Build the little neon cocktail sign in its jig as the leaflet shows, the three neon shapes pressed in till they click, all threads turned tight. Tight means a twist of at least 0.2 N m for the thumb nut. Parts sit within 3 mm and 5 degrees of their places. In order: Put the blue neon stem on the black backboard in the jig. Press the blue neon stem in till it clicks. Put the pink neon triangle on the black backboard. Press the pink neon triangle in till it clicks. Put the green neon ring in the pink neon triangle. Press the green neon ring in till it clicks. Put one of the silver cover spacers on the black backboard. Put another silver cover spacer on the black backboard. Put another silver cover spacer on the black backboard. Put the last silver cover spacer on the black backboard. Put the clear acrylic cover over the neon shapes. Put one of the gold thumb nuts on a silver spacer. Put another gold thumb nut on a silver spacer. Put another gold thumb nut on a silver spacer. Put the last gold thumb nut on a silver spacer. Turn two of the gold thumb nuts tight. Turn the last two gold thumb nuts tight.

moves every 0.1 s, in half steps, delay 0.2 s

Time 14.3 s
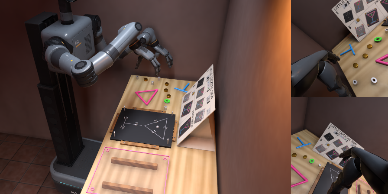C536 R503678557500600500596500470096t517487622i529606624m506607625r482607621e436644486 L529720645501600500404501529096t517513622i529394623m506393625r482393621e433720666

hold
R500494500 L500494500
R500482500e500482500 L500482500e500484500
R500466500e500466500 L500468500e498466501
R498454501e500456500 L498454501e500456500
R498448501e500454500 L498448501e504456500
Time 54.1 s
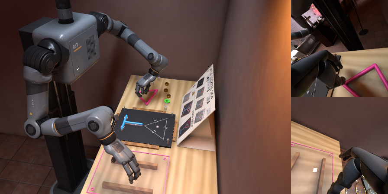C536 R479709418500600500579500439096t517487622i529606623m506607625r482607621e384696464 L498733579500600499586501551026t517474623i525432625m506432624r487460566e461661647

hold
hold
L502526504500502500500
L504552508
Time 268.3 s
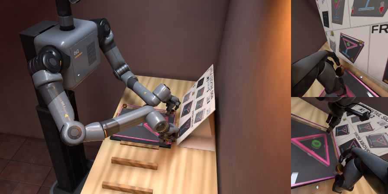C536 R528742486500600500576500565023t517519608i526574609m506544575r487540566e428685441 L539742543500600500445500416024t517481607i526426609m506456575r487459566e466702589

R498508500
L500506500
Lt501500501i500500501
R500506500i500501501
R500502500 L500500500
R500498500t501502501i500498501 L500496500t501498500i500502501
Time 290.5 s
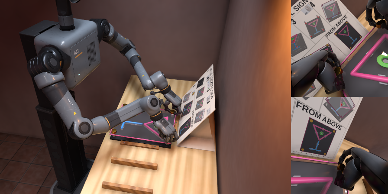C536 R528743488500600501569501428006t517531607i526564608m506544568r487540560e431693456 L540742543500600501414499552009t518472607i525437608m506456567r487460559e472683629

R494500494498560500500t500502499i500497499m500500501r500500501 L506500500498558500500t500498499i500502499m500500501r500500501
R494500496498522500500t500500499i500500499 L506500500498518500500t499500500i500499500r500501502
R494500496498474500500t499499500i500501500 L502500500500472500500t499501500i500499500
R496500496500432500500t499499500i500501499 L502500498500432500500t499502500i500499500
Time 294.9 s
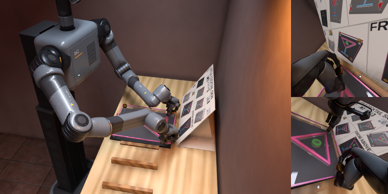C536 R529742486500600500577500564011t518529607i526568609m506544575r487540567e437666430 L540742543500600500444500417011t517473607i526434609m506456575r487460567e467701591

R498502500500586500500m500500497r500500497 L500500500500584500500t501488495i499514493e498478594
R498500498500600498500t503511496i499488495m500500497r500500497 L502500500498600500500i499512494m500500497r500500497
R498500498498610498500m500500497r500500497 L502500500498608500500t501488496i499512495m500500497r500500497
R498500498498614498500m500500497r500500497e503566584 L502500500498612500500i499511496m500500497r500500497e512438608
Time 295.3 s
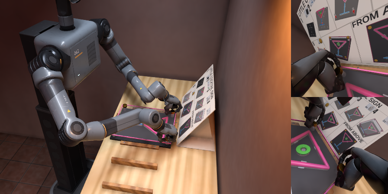C536 R528743487499600500598501518007t516530606i526565607m506544571r487540563e430676433 L540742543500600501410500456009t517472607i525437608m506456572r487460564e467699604

R500500500498614498500m500500497r500500497 L504500500498612500500t502489496i499510496m500500497r500500497
R500500500498614500500 L506500502498612502500t502491497i499509497m500500497r500500497
R500498500498610500500m500500497r500501497e544520602 L506502500498608502500t502492497i499507497m500500497e554402560
R500498500498600500500 L506502500496600502500t502493498i500506498m500500497r500499498
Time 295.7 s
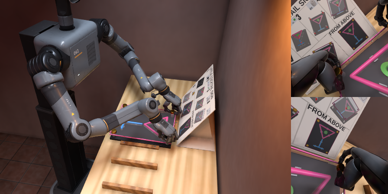C536 R528743487500600501573501432007t517530607i526565608m506544567r487541559e432693456 L540742542500600501411499546008t517472607i525438608m506456568r487460560e472682630

R500498500498586500500t501507497i499491496r500500499 L508502502496584500500t501495498i500504498
R500498500498552500500t501502499i500497499m500500501r500499501 L508500502498550500500t500499500i500501500m500500501r500500501
Rt500499500i500501500m500500502r500499502 Lt498500500i500499500m500500502
R498498498500504500500t500499500i500502500 Lt498502500
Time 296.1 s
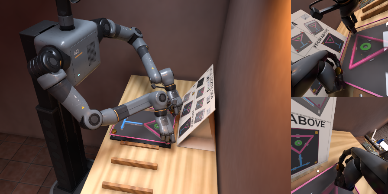C536 R528743487500600500524500403008t517530607i526565608m506544565r487541557e439693471 L541742542500600500450500587009t519472607i525437608m506456565r487459558e482667635

Rt500498501i500502500 L506502500500500500500t498502500i500499500
Rt500498500i500502500 Lt498503500i500498500
Rt500497500i500502500 Lt499505501i501494500m500500502r500500501
Lt499505500i501493500m500500504r500501504
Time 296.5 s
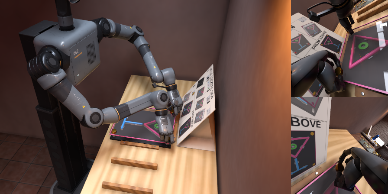C536 R527743487500600500520500402011t517528607i526568609m506544567r487540559e440692474 L541742542500600500453500588012t518474607i526436608m506456567r487459559e484664634

Rm500500501r500500501 Li501494500m500500505r500500505
R502500502t500498500m500499504r500500504 Lt500503500m500500505r500500505
Rm500500505r500500505 Lt500499500i500499501m500500504r500500504
Rm500500505r500500505 Lt501497500i500503500m500500502r500500502
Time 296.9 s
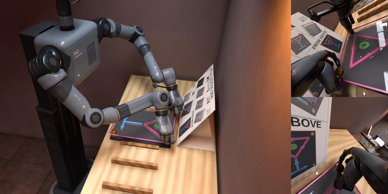C536 R527743487500600500520500402015t517525607i526569609m506544568r487540560e440692473 L541742542500600500453500588020t517479607i526430608m506456572r487460564e485664634

Rm500500504r500500504 Lt501492498i499508498m500500498r500500498
Rt500499500 Lt501487497i499512496
R500500500500498500500 Lt501490498i500508497m500500497r500500497
R500500500500476500500 L498498498500478500500t500503501i501494502m500500502r500500503
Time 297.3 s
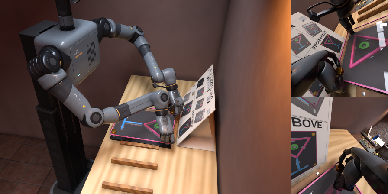C536 R528743487500600500520500402016t517524607i526569609m506544574r487540566e440692474 L541742542500600500453500588013t518475606i526434607m506456573r487460565e485664634

R500500498500442500500e472506439 L498500498500442500500t500505502i501493503m500500503r500500503
R498500494500416500500 L498500498500416500500t500506501i501492503
R496502494500400500500 L496500500502400498500t500504501
R498502496502392500500e456480396 L496502500502390498500
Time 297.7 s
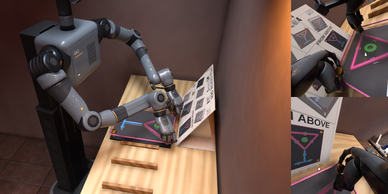C536 R528742487500600500547500412017t517523607i526569609m506544574r487540566e438693468 L541742543499600500431500572016t517476607i526432608m506456574r487460566e480670634

R500502496502390500500 L498502502502386498500t500499500e461588421
R502502498502388500500 L498502502502386500500i500499501
R504502498502388500500 L498502500502386500500i500500501
R502502498502390500500t501503501i500498501e517420427 L496500498504390500500t500497500i500504500e497550384
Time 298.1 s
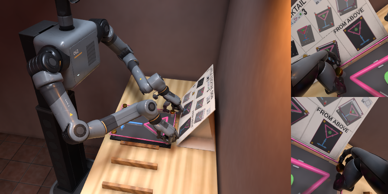C536 R528743486500600499596500471017t517523607i526569608m506544574r487540566e429689447 L540742543500600499400500501020t517478608i526428610m506456575r487460566e469689624

R500502498502400502500t500504501i499496501 L496498498504402500500t500496500i500502499
R500502496502412502500 L496500500504412500500i500503498
R500504496502434500500t500503500i500501500 L492500500504430500500
R498504496502466500500 L490500502502462500500
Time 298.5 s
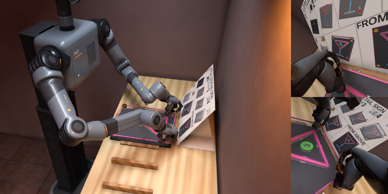C536 R529742487500600499589500546013t517526608i526568609m506544574r487540566e432674432 L540742542500600499427499432017t517475608i526426611m506456575r487460566e467700601

R492504496500504502500t500502500 L488500506502502502500i500502499
R490502498500544502500 L488500508502542502500t500503499i500503498e500494552
R492502500500570502500t500498500i500498500 L492500508502568500500t500499499i499507497m500500498r500500499e499488582
R496502502498588500500t500503498i499493498m500500498r500500498 L496500504500586500500t501494498i499512496m500500497r500500497e498478598
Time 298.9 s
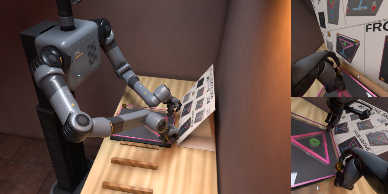C536 R529742486500600500581500559011t517529607i526569608m506544574r487540566e437665430 L540742542500600500438500422017t517474608i527425610m506456575r487460566e467701591

R498502500498602500500t501508497i499489496m500500497r500500497 L500500500498600500500t501490497i499514495m500500497
R500502498498612498500t501509497i499489496m500500497r500500497 L504500500498610500500i499509497m500500497r500500497
R500500496498616498500t501508497i499489496m500500497r500500497 L506500504498612500500t501490497i500506498m500500497r500500497e516432609
R500500496498616498500t501508497m500500497r500500497 L506500504498612500500t501489497m500500497r500500497
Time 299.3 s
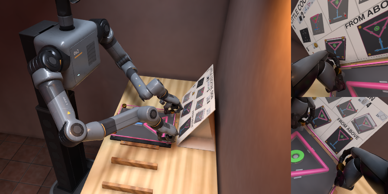C536 R528743487499600501600501497007t517531606i526567608m506544572r487540564e429681436 L540742543500600500403500477010t518472607i526436606m506456572r487460564e467697611

R502500498498616500500m500500497r500500497e536532601 L508502504498612500500t500489496i499507498m500500497r500500497
R502500500498610500500m500500497r500500497 L510502504498608500500t500489496m500500497r500500497
R502498500498600500500m500500497 L510502504500600500500m500500497
R500498500498582500500t502506498i500493497m500500499 L510502504500584500500t500492497i499504498m500500499
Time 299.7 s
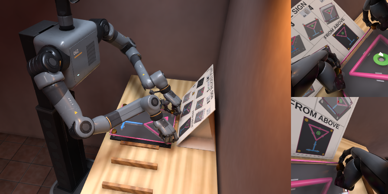C536 R528743487500600501564501423007t517531606i526566608m506544569r487540561e433692456 L540742542500600500417500556009t518472607i526436607m506456568r487460560e473681630

R500498500498548500500t501502499i500499499m500500501r500500501 L512502506498548500500t500498500i500501500m500500501r500500501
R500500498498504500500t500499500i500501500m500500502 L512502504498504500500t500501500i500499500m500500502
R500500498500458500500t500499500i500501500e482504453 L508502502500458500500i500498500
R500500496500424500500t500498500i500502500 L502502502502426500500t499502500i500497500r500500501
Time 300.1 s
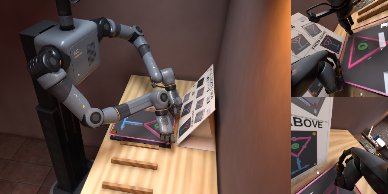C536 R528743487500600500523500403009t517530607i526567609m506544568r487540560e440692473 L540742542500600500451500587010t520473607i526436607m506456567r487460559e484665635

R500500496500404500500t500498500i500502499 L500500500502406500500t499502500i500497500
R498502496500392500500i500502500e454484396 L500500500500394498500t500502500
R498502496502386500500t500499500i500501500 L498500500502386498500t500502500
R500502498502384500500e470454399 L498500500502386498500m500500501r500500501e472580411
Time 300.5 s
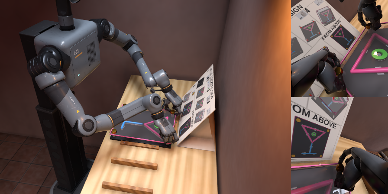C536 R528743487500600499570500428012t517527607i526569608m506544569r487540560e434693460 L541742543499600500413499550014t518475607i526433607m506456568r487460560e475677632

R500502500502384500500 L498498498502386498500i500499501m500500503r500500502
R500502500502386502500i500500501m500500506r500500505 L498498500504386498500t499499501i500499502m500500507r500500506
R500502502502396502500t500503501i499496501r500500506 L496498500504398500500t499495501i500503502e502540388
R500502500504408500500 L496500498502412500500t499495500
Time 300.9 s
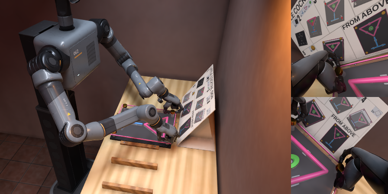C536 R528743486500600499600500504013t517527607i526569608m506544569r487540560e428684439 L540742543500600499405499468016t518476607i526432608m506456570r487460562e468695615

R498502500504420500500i499496501 L498500498502422500500i500505500m500500501
R498502500502448500500t501501499i500498499e536440487 L496500498502448500500t500497500i500499500
R498504498500482500500t501506497i500494497m500500497r500500497 L498500498502482500500t501499499i500504498m500500499
R496504498500524500500t501511495i499491495 L500500502502524500500t501495497i499509496m500500497r500500497
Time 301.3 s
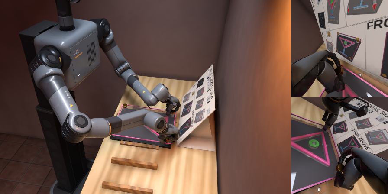C536 R529742486500600500579500562010t517528608i526566609m506544574r487540566e436667430 L539742543500600499441499419010t517472608i526434609m506456575r487460566e467701594

R496502500500558500500m500500497r500500497 L502500502500560500500t502491495i499513494e503488568
R496500500500578500500t501510497i499490497m500500497r500500497 L500500502500580500500m500500497r500500497
R498500500500594498500m500500497 L502500500500594500500t501489496i499512495m500500497r500500497
R498500500500606498500t503510496i499490496m500500497r500500497 L504500500498606502500i499511495m500500497r500500497e504456612
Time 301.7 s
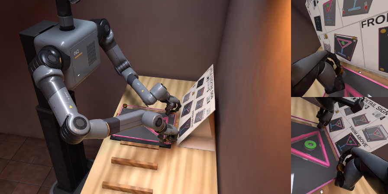C536 R528743486499600500591501541007t516530606i526565607m506544571r487540563e434669430 L540742543500600500423500436009t517472607i526436608m506456572r487460564e467701598

R498500500500612498500m500500497r500500497 L504500498498612502500m500500497r500500497
R500500500498612500500e515556587 L504500498498612500500t502490497i499510496m500500497r500500497e520426599
R500500500498612500500m500500497r500501498 L504500498498612500500i499509496m500500497
R500498500498612500500 L504502498498612502500t502491497m500500497r500499498
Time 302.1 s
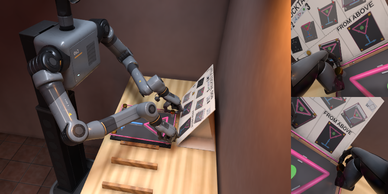C536 R528743487500600501594501465007t516530607i526565608m506544567r487540559e429686443 L540742543500600501400500508009t516472607i525437608m506456569r487460560e469692620

R500498500498604500500e546512600 L502502496498604502500i499508497m500500497r500499498
R500498502498594500500t502509496i499491496m500501498r500501499 L502502496498596502500t502493497i500507497
R498498500498564500500t501504499i500496499m500500499 L502500498498566500500t501497499i500503499m500499500r500501500
R498498500500526500500t500499500i500500499m500500501r500499500 Lt499500500i500500501m500500502r500501501
